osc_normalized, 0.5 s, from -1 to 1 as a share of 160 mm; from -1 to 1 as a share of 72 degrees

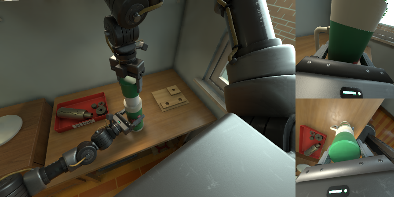R 448 -169 326, 0 0 -100, -87 -50 0, 73. L 451 -182 130, 23 -97 1, -97 -23 0, 82. Base. Camera 116 -41 658, 55 -35 -76, -54 -84 0

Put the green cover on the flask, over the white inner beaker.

[0.000, -0.001, -0.312, 0.000, 0.000, 0.000, -0.15, 0.000, 0.000, 0.000, 0.000, 0.000, 0.000, -0.31, 0.000, 0.000, 0.000]
